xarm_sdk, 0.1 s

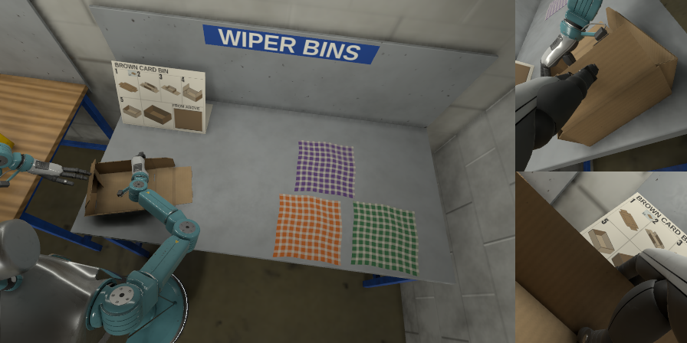R 612 44 847, 43 19 -88, 80 36 48, 30, tips 15 24 123, 21 67 124, 4 71 125. L 424 273 942, -11 5 -99, -43 90 9, 30, tips 55 -104 74, 27 -144 97, 5 -153 100. Base. Camera 140 -542 1978, 44 5 -90, 21 -98 5
right.set_servo_cartesian([611.5, 43.5, 846.9, 151.6, 0.0, 114.2])
right.set_gripper_position(265)
right.move_thumb(15.2, 23.9, 122.7)
right.move_index(20.9, 66.5, 124.3)
right.move_middle(4.0, 71.1, 125.2)
left.set_servo_cartesian([423.7, 273.1, 941.6, 174.6, -4.1, -154.2])
left.set_gripper_position(265)
left.move_thumb(55.1, -103.6, 74.5)
left.move_index(26.7, -143.6, 96.6)
left.move_middle(4.9, -153.3, 99.8)
base.move(0.0, 0.0, 0.0)

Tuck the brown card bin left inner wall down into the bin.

right.set_servo_cartesian([612.1, 42.4, 839.7, 151.5, 0.1, 114.1])
right.set_gripper_position(280)
right.move_thumb(15.3, 21.5, 123.9)
right.move_index(20.8, 65.1, 124.7)
right.move_middle(4.0, 71.2, 125.1)
left.set_servo_cartesian([428.1, 262.9, 935.4, 173.2, -4.0, -154.1])
left.set_gripper_position(290)
left.move_thumb(55.2, -103.5, 74.5)
left.move_index(26.6, -143.8, 96.4)
left.move_middle(4.4, -157.9, 93.1)
